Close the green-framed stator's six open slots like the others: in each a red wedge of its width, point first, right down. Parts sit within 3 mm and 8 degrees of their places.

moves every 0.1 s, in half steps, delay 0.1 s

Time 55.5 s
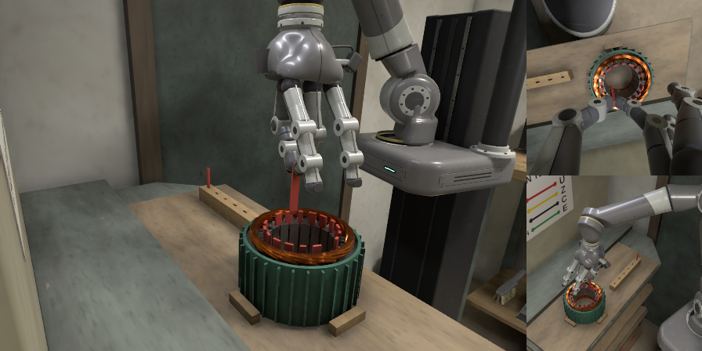C519 R515535370504600493544492410000t500487676i530594676m500509678r470600674e541438463

R536500440499476502500
R530500446499484502500
R525500459
R515500474
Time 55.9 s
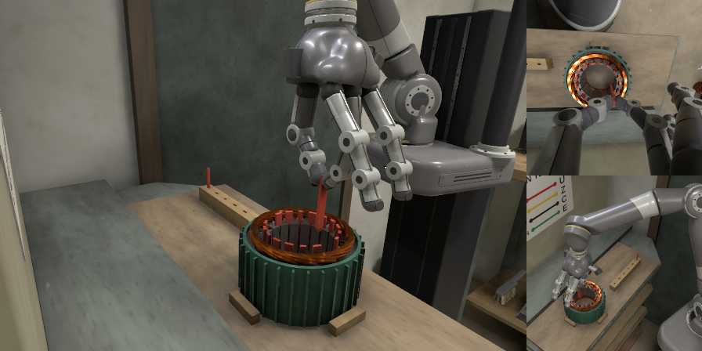C519 R522535357505600494558492419000t500487676i530594676m500509678r470600674e537442455

R507500488
hold
hold
hold
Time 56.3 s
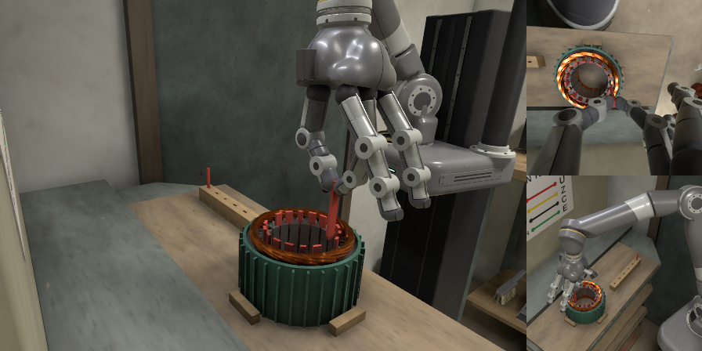C519 R524535355504600494558492419000t500487676i530594676m500509678r470600674e537442453

R501506503498500499500
R500512504497502498500
R497518505497502498500
R498520503496502500500
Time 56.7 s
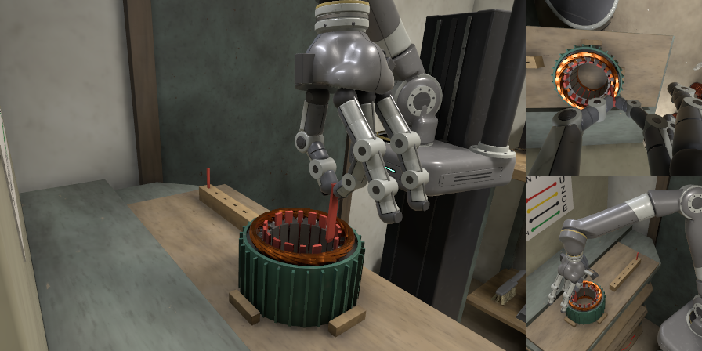C519 R524537355505600492557490418000t500487676i530594676m500509678r470600674e536442455

R499520502
R500516500
R500512500
R500510500
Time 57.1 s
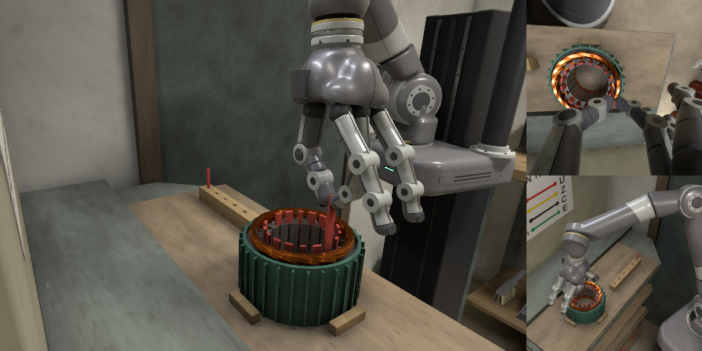C519 R523541355505599490556489418000t500487676i530594676m500509678r470600674e535443455

R500506500
R500506500
hold
hold
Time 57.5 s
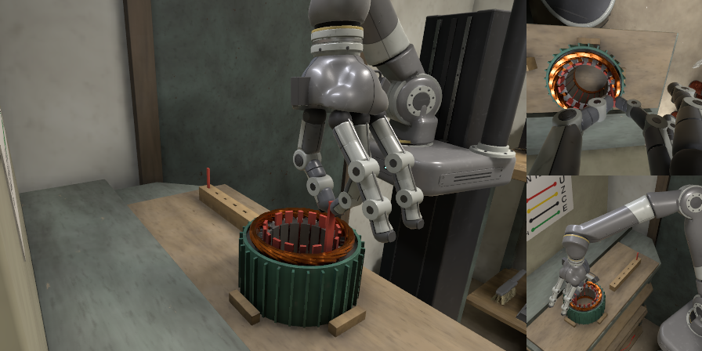C519 R523543355505599490556489418000t500487676i530594676m500509678r470600674e535443455

hold
R499510502
R499522502e486510496
R500530500
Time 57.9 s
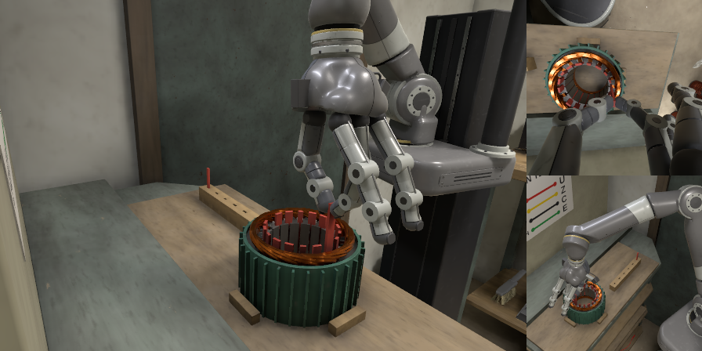C519 R523545355505599490557489418000t500487676i530594676m500509678r470600674e533444454

R500534500
R502532501
R502526501
R500518500
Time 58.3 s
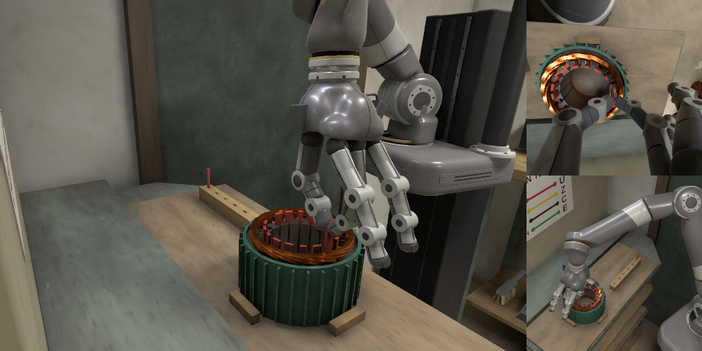C519 R523551355505599491556489418000t500487676i530594676m500509678r470600674e531446453

R500510500
hold
hold
hold
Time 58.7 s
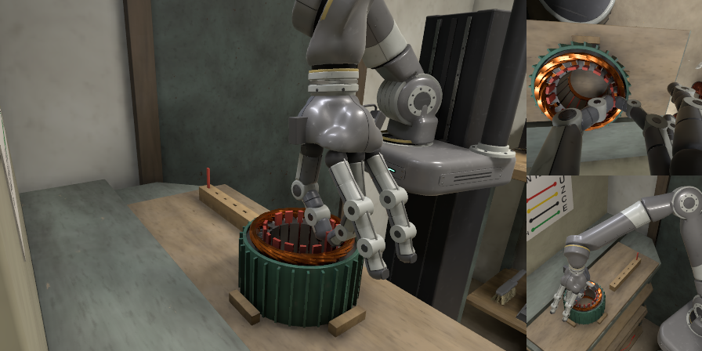C519 R523554355505599490556489418000t500488676i530594676m500509678r470600674e530447452

R500498500t500505498m500493497
R500496500t500501500m500499500
Rt500498500m500501500
Rt500497500m500502500
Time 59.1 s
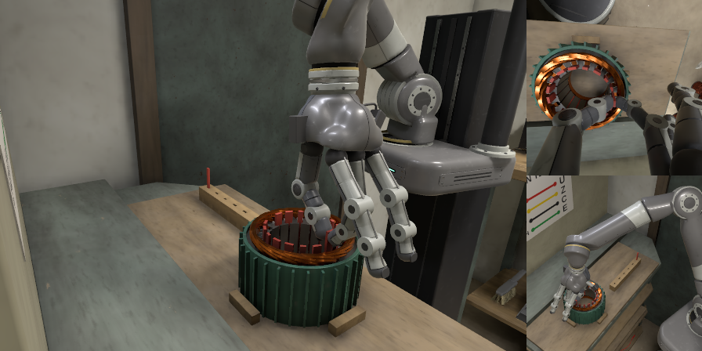C519 R523553355505599490556489418001t500487676i530594676m500511679r470600674e530446453

R500498500t500496499m500503499
R500496500t500493500i500509496m500508500r500507496
R499490502t500495500i500517491m500507500r500514491
R498486503i500517490m500504500r500514491
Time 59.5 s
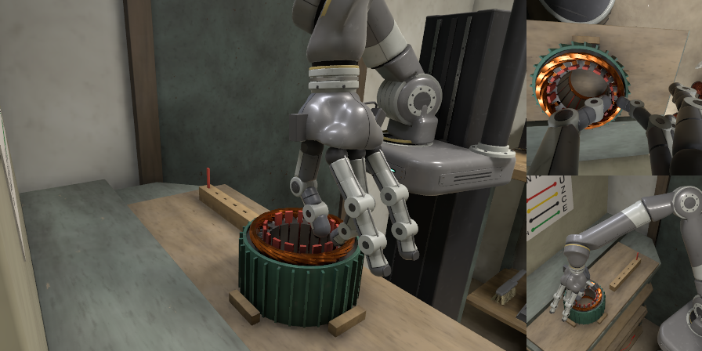C519 R523553355505599490557489418011t500482676i530599674m500516678r470604672e531446453

R497484505i500516489r500513490
R495486509t500499500i500514489r500512491
R490492513i500511492
R488502516i500507495r500506495
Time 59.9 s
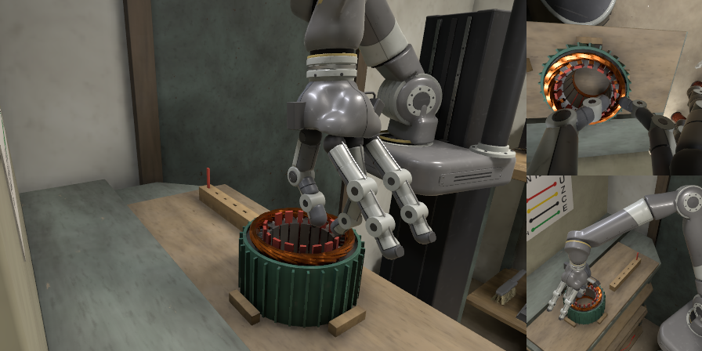C519 R522549357505599490557489418015t500480676i530619661m500518678r470621660e532445454

R493516512i500503497
R496524507
R498522503i500501499
R499514502i500503497
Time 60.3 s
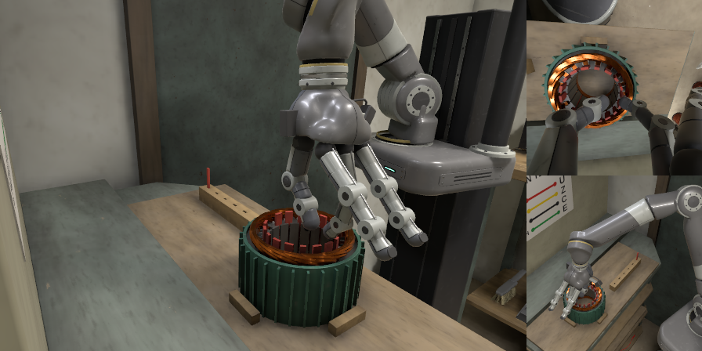C519 R521553359505599490557489418016t500479676i530621661m500518678r470624657e531445456

R500506500i500503497
R500504500i500505496
Rm500502501
R499504502i500505496
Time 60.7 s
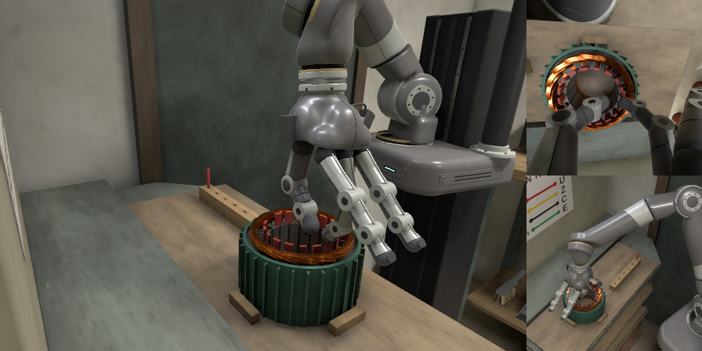C519 R521554359505599490556489418014t500479676i530622659m500517677r470624657e530446455

hold
Ri500501499
Rt500497500m500506502
R499492502t500495500m500508502
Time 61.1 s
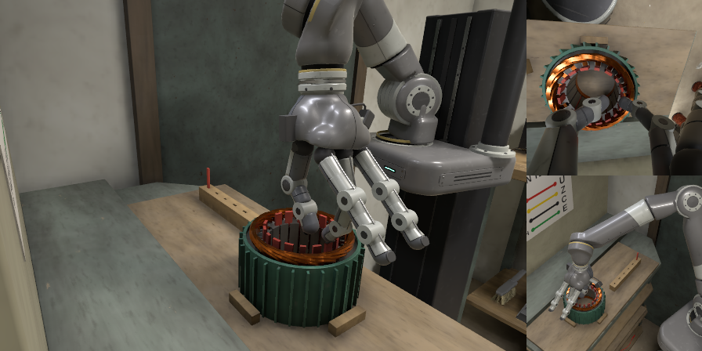C519 R521554359505599490557489418016t500479676i530625657m500518677r470624657e530446456

R498480503t500496500m500509502
R490468517502502501500m500504500
R478462536502506501500m500500499e514484534
R471474552500516500500m500498499e517482545
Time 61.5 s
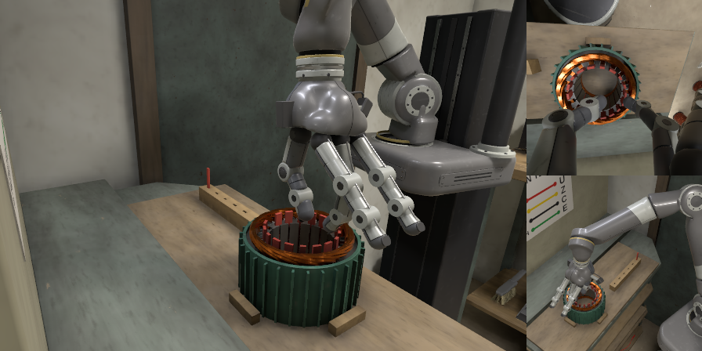C519 R518548363505599491555490417027t500475676i530625657m500525679r470624657e533443460

R462490563501526498500e524480545
R460498567501532498500
R464502564501534498500m500499500
R464502564503536499500
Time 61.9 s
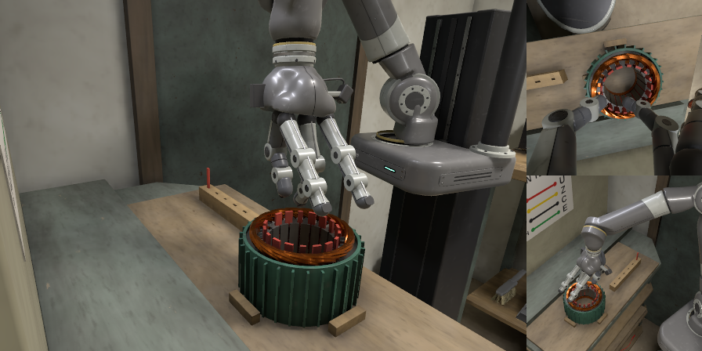C519 R510547377503599489534489407025t500475676i530625657m500524678r470624657e540439470

R463502562503536499500
R463502562502536501500
R464502564502536501500
R464500564501536498500
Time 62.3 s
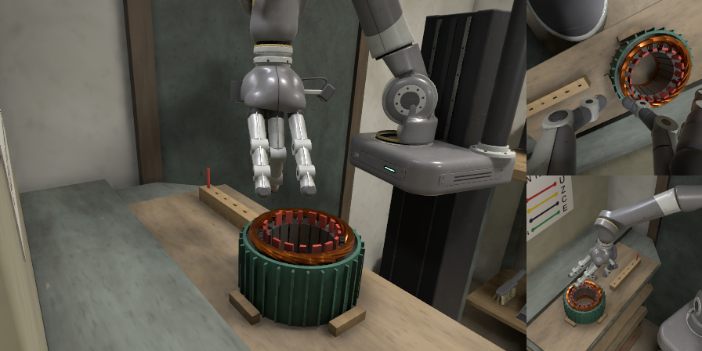C519 R502547391500599490507490401025t500475676i530625657m500523678r470624657e547435475

R462502563501534498500e520492521
R463502562502534501500e519494519
R463502562502536501500e521492512
R465502563503536499500
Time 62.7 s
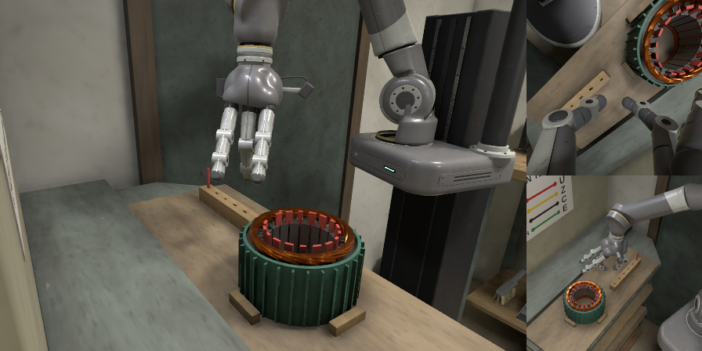C519 R493547406498600490479490403025t500475676i530625657m500523678r470624657e552433479

R465502563501534498500
R462502563500534500500
R464502564502536501500
R465502563503536499500
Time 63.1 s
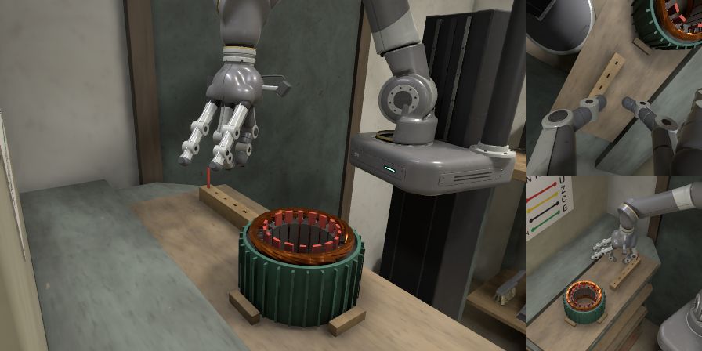C519 R485548420496600492453491412025t500475676i530625657m500523678r470624657e555432480

R463502562503536499500
R462500563502534501500
R462500563502534501500
R462504563500534500500
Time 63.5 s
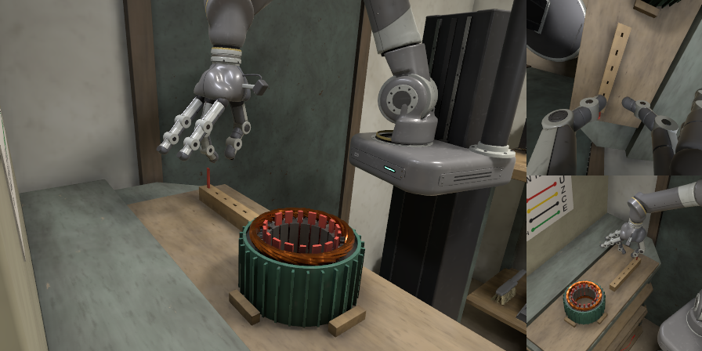C519 R477548434495600494431492428025t500475676i530625657m500523678r470624657e556432482

R461510565500532500500e486508520
R465520558502524501500e479512523
R472532546502512501500
R485536526502504501500
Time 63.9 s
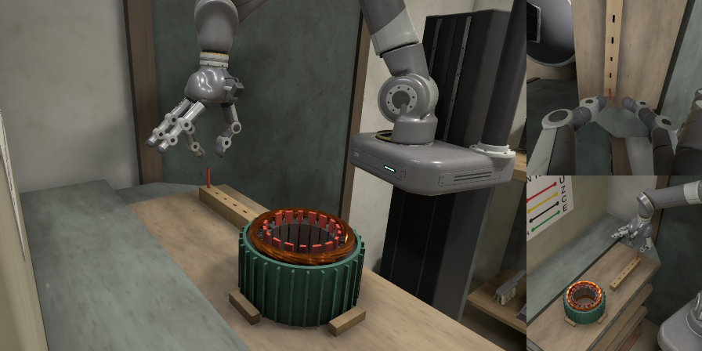C519 R469553447494600495419492441025t500475676i530625657m500523678r470624657e551434487

R497530510500502500500
R502516501
R500506500
hold
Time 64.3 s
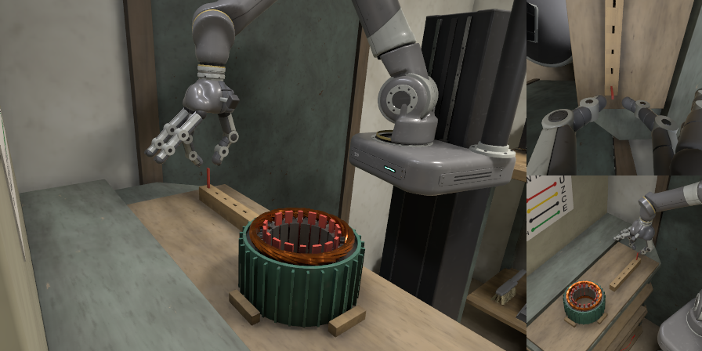C519 R469557448494600495419492442025t500475676i530625657m500523678r470624657e549436488

hold
R500508500t500503500m500497500
R501516498t500505500m500495500
R500522500t500505500m500495500
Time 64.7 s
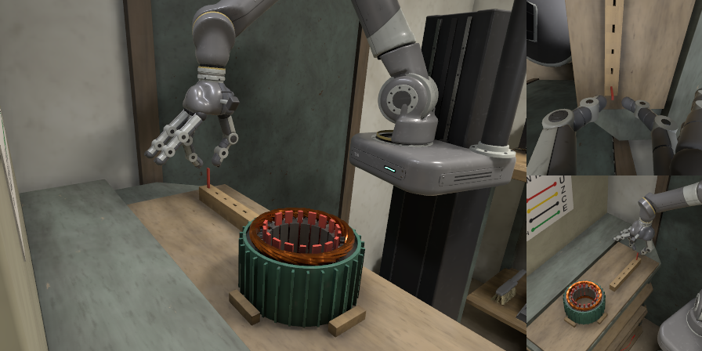C519 R469558448494600495419492442022t500476676i530625657m500522678r470624657e548436488

R500522500t500505500m500495500
R500516500t500505500m500495500
R500508500502500501500t500505500m500495500
Rt500505500m500495500
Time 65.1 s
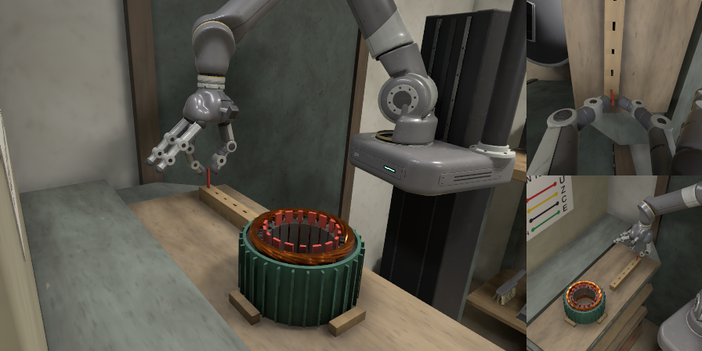C519 R469562448494600496419492442009t500483676i530625657m500515678r470624657e545437488

Rt500505500m500495500
R502500501t500505500m500495500
Rt500505500m500494500
R500500500t500502499m500496498
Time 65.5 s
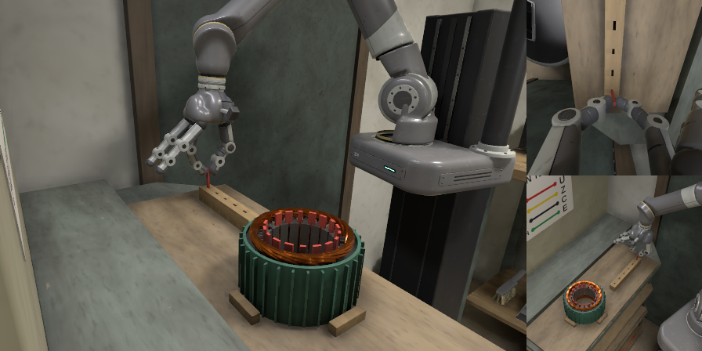C519 R469562448494600496419492442001t500487676i530625657m500511679r470624657e546437488

Rt500505497i500497503m500491495r500496504
Rt500508496i500493506m500486493r500493506
Rt500509496i500493506m500486493r500493506
R500498500i500492506m500486494r500492506
R500486500i500492506r500492506
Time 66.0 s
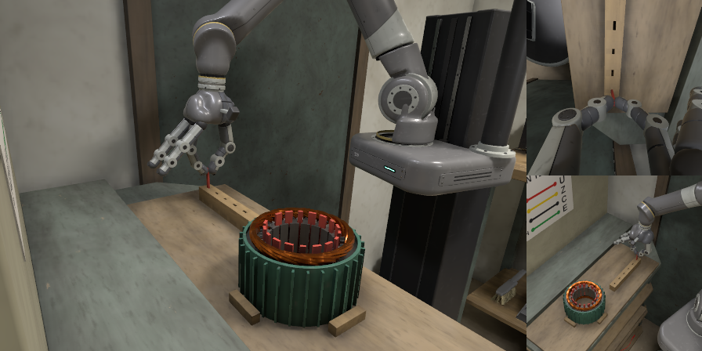C519 R469563448494600496419492442000t500488676i530618662m500510678r470618663e546437488

R500470500i500492506r500492506
R501448498i500492505r500492505
R501432498i500492505r500492505
R504428493500506500500t500509496i500493504
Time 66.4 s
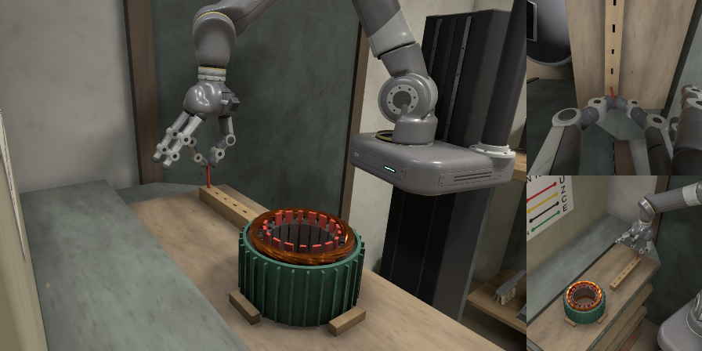C519 R469556448493600496419492442000t500488676i530610669m500510678r470609669e550435487

R508432484498514499500i500493504r500494504
R513442471499522497500
R519452460501526498500i500495502r500497502
R525464447500530500500r500500499e525490473
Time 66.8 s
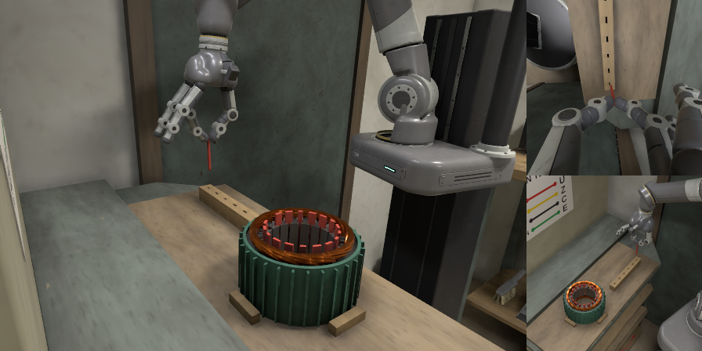C519 R471541444493600496413492451000t500488675i530601674m500510678r470602674e558431481

R530472434500534500500i500497501
R532484431501536498500i500496502r500500499
R534492427500536500500r500496502
R535498426498536499500r500494503
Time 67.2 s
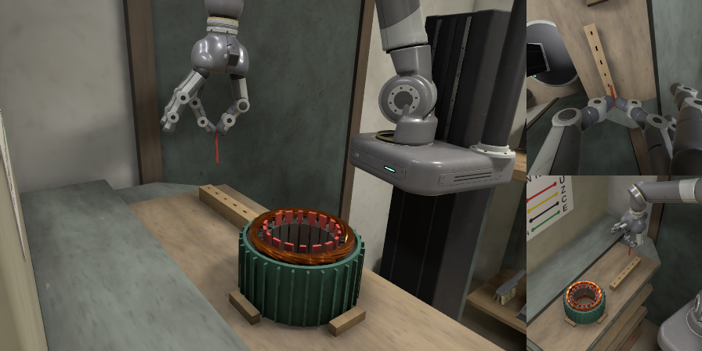C519 R477535431492600499404492474000t500488675i530597675m500510678r470601673e563429475

R537500427498536499500
R534502427498536499500
R535502426500534500500
R535500426500534500500
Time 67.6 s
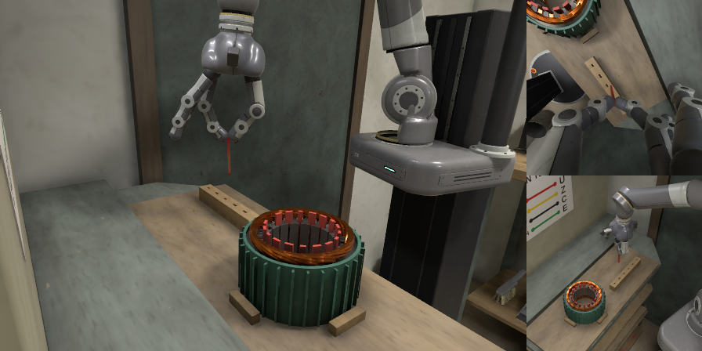C519 R485535414492600500400492502000t500488675i530594677m500510678r470596676e563429470

R535502426498536499500
R535502426497536501500e475508483
R535500426499536502500
R534500427500536500500
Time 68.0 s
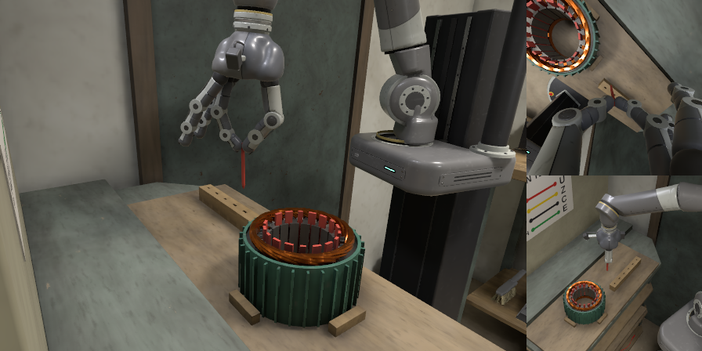C519 R494535396493600503406492533000t500488675i530594677m500510678r470596676e557430464

R535502426498534499500
R531502432498526499500
R531500441500518500500
R522500455499510502500
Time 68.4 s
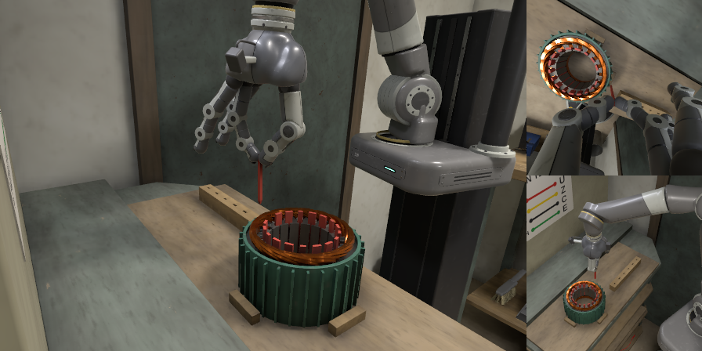C519 R501535380494600504416493554000t500488675i530594677m500510678r470596676e552433457

R514502469
R507500485
hold
hold
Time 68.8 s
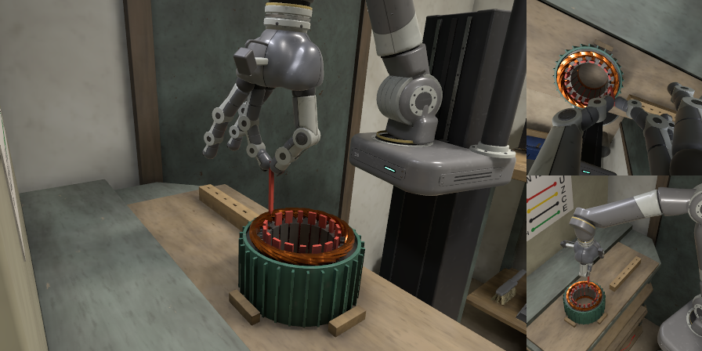C519 R504535374493600504418492556000t500488675i530594677m500510678r470596676e551434455

hold
R501506498502500501500
R504514498505500503500
R504520498
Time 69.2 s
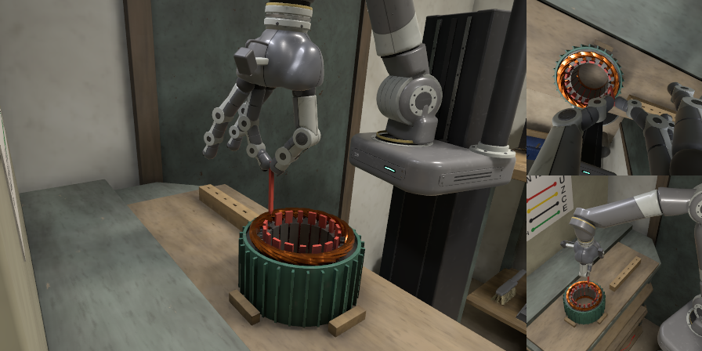C519 R504536374493600505418492556000t500488675i530594677m500510678r470596676e551434454

R501520498502500504500
R500518500
R502518501
R500514500
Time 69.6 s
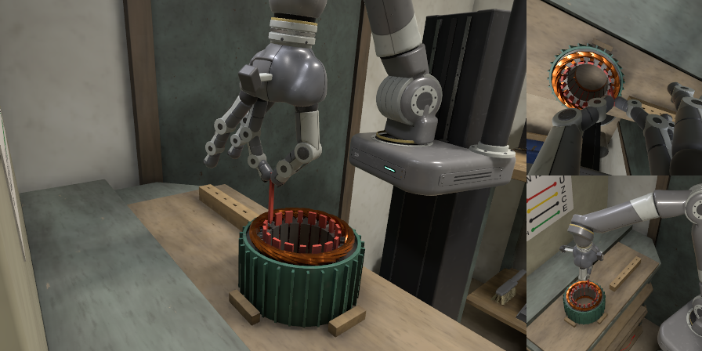C519 R504540374491599507418488556000t500488675i530594677m500510678r470596676e549435452

R500510500
R500506500
R500506500
Re492504505
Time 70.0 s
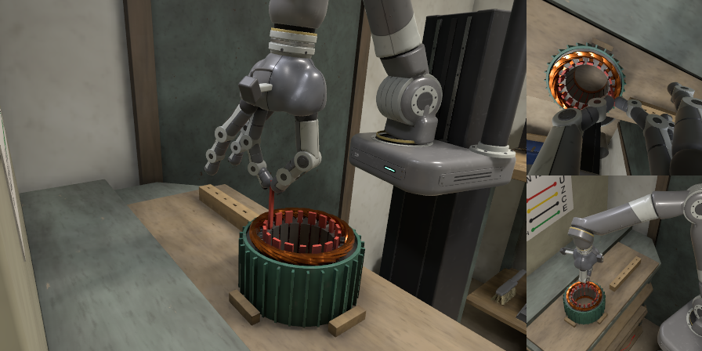C519 R504543374491599507418488556000t500488675i530594677m500510678r470596676e548436452

hold
hold
hold
R500510500
